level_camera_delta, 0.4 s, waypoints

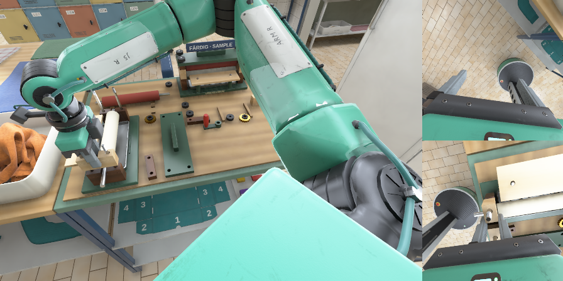R -285 410 318, 0 100 0, -22 0 97, 23. L -596 234 -112, 0 100 0, 72 0 69, 110. Base. Head -44 47. Camera 533, 0 73 68, 100 0 0

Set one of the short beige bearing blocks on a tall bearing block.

R501515499500500500515 L500500500 B500500500
